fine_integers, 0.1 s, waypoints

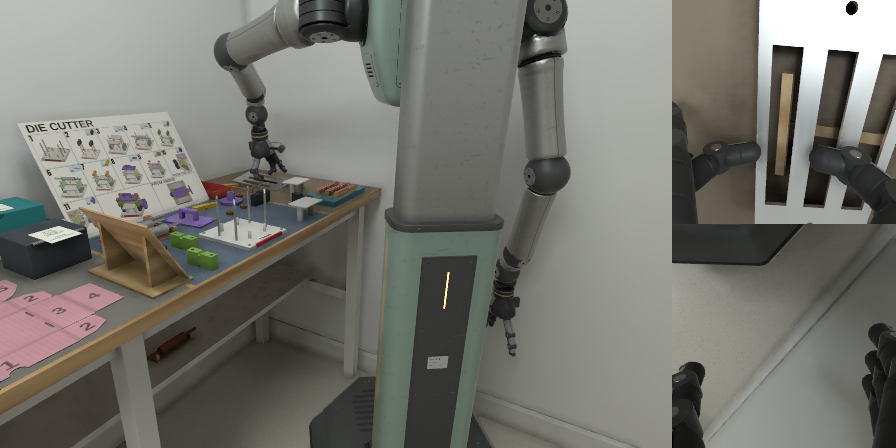R 151 -333 434, 1 -5 -100, 99 11 0, 126, tips 0 -75 145, 23 74 147, 0 74 147, -23 74 147. L 632 397 840, 13 -10 -99, -80 58 -17, 34, tips 0 28 129, 23 -86 142, 0 -24 131, -23 -82 143. Base. Camera -908 322 1207, 93 -11 -34, -11 -99 2
15065,-33313,43375,20743,23064,-543,12610,0,-7538,14505,2303,7372,14671,0,7371,14671,-2303,7371,14671,63226,39743,83977,-13907,27237,-2328,3445,0,2768,12885,2303,-8635,14166,0,-2447,13088,-2303,-8238,14343,0,0,0

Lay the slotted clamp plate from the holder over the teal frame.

15070,-33318,43365,20697,23139,-518,12610,0,-7528,14510,2303,7360,14675,0,7360,14675,-2303,7360,14675,63295,39669,84261,-13860,27144,-2586,1980,0,2497,12746,2303,-9095,13770,0,-1998,12851,-2303,-8305,14277,-57,-10,1
